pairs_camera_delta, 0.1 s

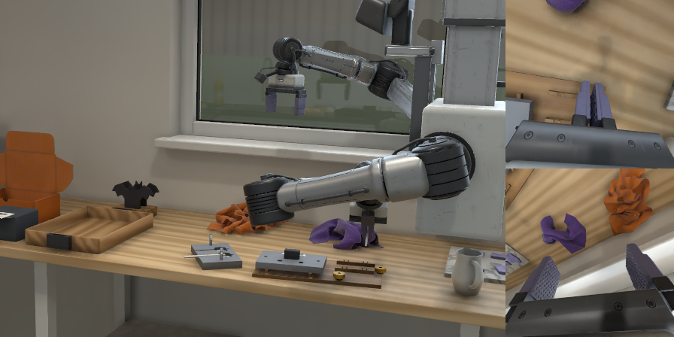R 95 -174 2097, -4 98 17, -77 -14 63, 94. L 303 162 1875, 7 78 62, 98 6 -18, 5. Base. Camera 577, 3 -98 -17

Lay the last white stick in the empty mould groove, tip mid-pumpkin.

L: position x=+0 y=+0 z=+0 grip=-5 | base forward=+1 left=+0 turn_left=+0.0
